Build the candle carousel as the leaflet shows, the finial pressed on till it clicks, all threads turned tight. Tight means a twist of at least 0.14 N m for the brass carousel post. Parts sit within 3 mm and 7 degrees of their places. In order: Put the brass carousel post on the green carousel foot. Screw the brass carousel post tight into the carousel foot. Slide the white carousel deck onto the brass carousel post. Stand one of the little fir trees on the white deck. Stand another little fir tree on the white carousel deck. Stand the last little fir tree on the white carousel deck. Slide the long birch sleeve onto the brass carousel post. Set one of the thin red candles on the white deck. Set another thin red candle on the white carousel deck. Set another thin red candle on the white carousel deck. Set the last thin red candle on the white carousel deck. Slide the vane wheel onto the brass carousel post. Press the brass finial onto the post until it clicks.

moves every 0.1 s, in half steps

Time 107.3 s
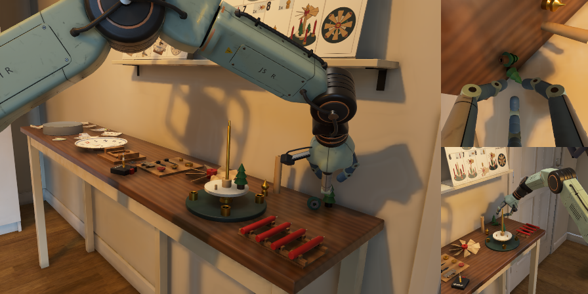C514 R563561425525577558531436571030t500478646i520512647m480512647e466485372

R502508507
hold
hold
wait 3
R504512508
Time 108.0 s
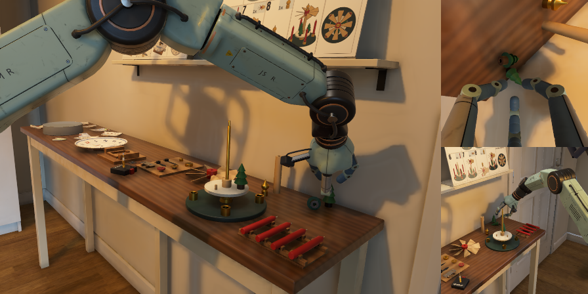C514 R563562426526577558531436570030t500478646i520512647m480512647e467486372

R508524515
R509534524501500498500
R510536526
R510530522
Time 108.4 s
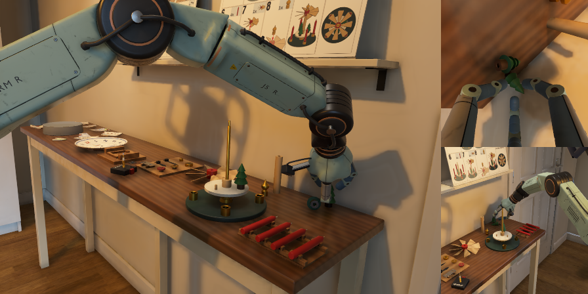C514 R565568430526577558531436570030t500478646i520512647m480512647e469491375

R507522517
R503510509
hold
hold
Rt500504501i495497500m504497500
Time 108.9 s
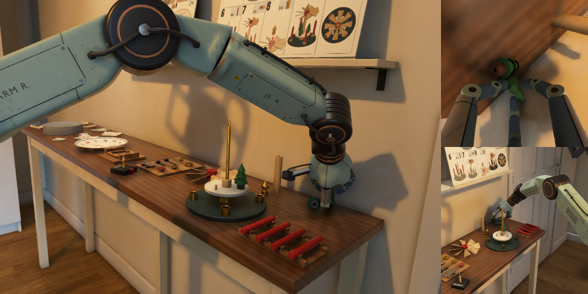C514 R566571432526577559531436570030t500478646i520512647m480512647e470494376

hold
Rt500504500i495497500m504497500
Rt500506500i495497500m505498500
Ri495497500m505498500
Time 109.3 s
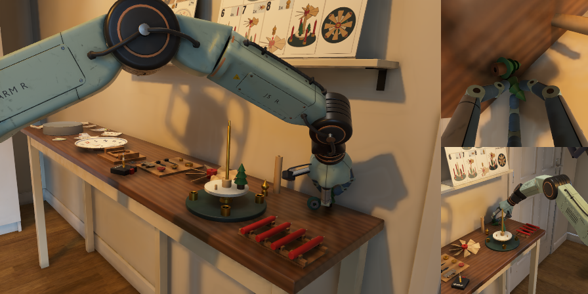C514 R566571432526577559531436570019t500483647i515509647m484509647e470494376

Rt500505500i499500500m501500500
hold
Rt500504498i493496496m506496497
Rt500506496i488493494m511493494
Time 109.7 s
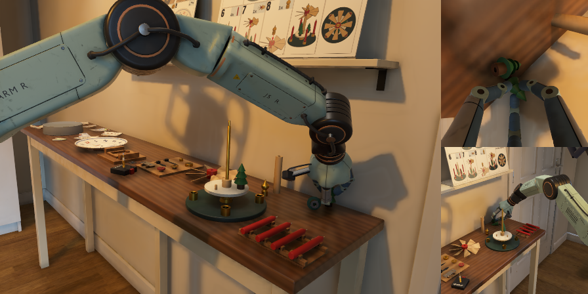C514 R566571432526577559531436570016t500487647i514508647m484509647e470494376

Rt500507496i487493494m513493494
Ri489494494
hold
Rm512495495
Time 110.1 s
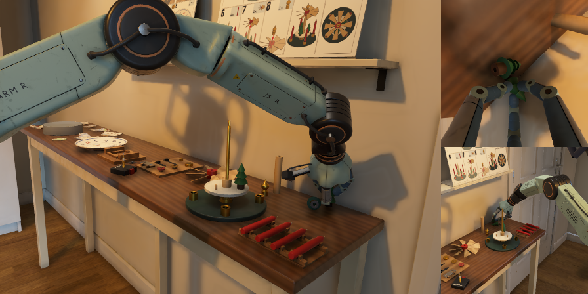C514 R566571432526577559531436570012t500488646i513506646m486507647e470494376

Rt500503499i492498497m508497496
Rm508498496
R500500500
R500486500t500501499i491497496m509498496
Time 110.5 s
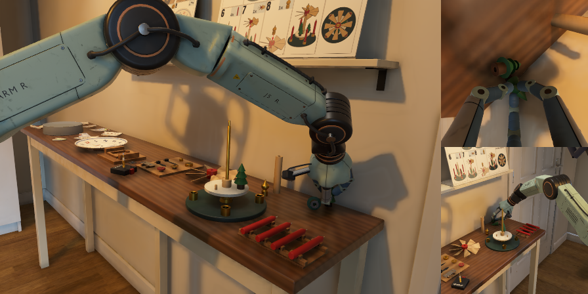C514 R566571432526577559531436570011t500489645i513507647m486507646e470493376

R496468501499504502500
R483456501494512506500
R468454502489520509500t500501500
R455456502484528510500
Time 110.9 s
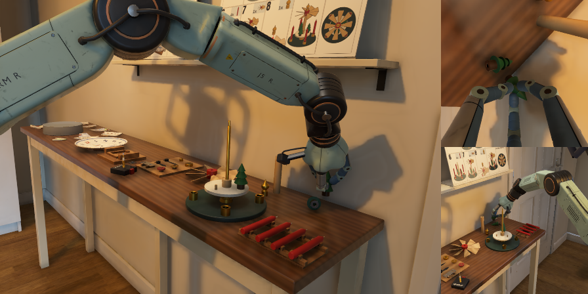C514 R562562432528580553539440570011t500489645i513506647m487507646e465486377

R444464503482536511500i490498496
R439470505482540509500m510499496
R439474512483538507500
R444482517485536506500
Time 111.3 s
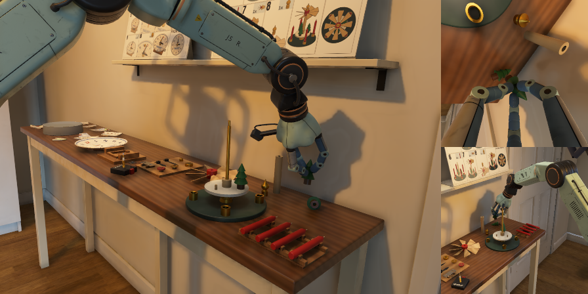C514 R549556433535588533561452563011t500489645i513506647m487507646e452473380

R451488522488534505500
R456492526489534503500
R458496531489536503500
R457498534489538501500t500499500i489498495
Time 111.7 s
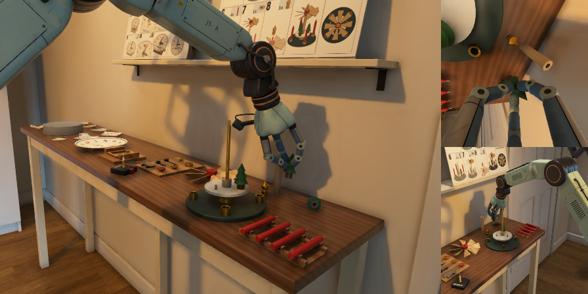C514 R540554438540590516577458548011t500489645i513506647m487507646e445470385

R455498536492540498500
R451498534495542496500
R446500531496546494500
R441502527499548491500
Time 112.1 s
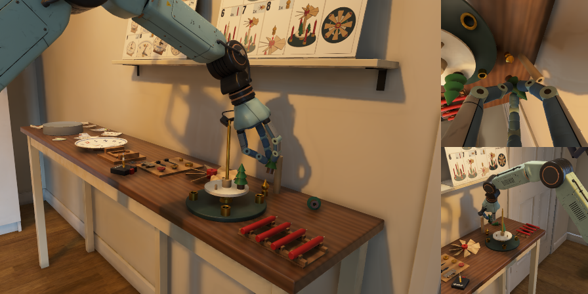C514 R529553445545589498587457524011t500488645i513506647m487507646e440470392

R437504526503546490500
R429502525506546487500
R420502525507548485500
R424496515507548485500
